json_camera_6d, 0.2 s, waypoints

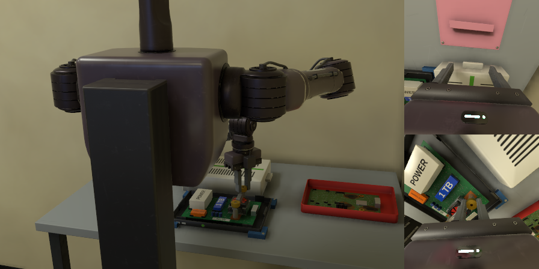R 129 165 1425, 3 95 30, 86 -18 49, 23. L -62 88 1664, 3 95 30, 29 -29 91, 85. Base. Camera 1503, -3 -95 -30
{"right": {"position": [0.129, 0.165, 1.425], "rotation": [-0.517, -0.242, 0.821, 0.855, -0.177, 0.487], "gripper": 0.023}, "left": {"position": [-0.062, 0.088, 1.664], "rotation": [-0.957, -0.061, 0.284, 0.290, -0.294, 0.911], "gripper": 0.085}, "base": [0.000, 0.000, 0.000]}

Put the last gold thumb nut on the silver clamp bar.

{"right": {"position": [0.129, 0.166, 1.426], "rotation": [-0.073, -0.296, 0.953, 0.997, -0.049, 0.062], "gripper": 0.019}, "left": {"position": [-0.062, 0.088, 1.664], "rotation": [-0.956, -0.057, 0.288, 0.292, -0.291, 0.911], "gripper": 0.085}, "base": [0.000, 0.000, 0.000]}
